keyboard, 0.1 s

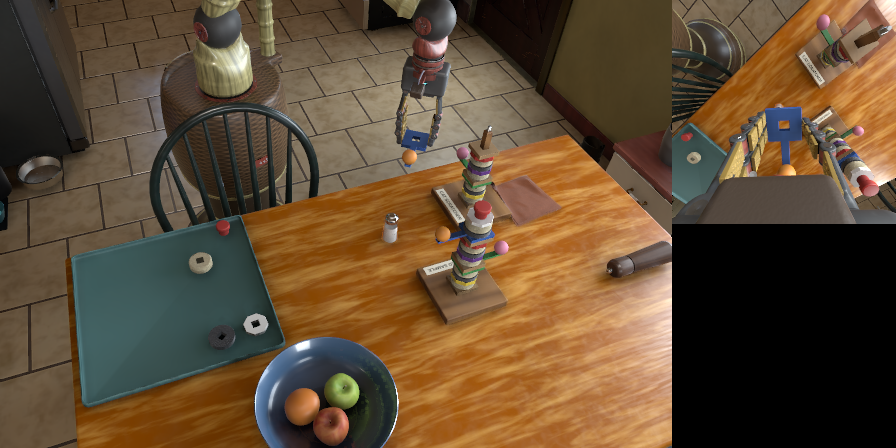R 191 821 1044, -1 100 -1, 96 1 -29, 55. Base. Camera 1130, 1 73 68, 100 -1 0

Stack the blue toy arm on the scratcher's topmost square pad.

> d13 r3 w8 q4 x9
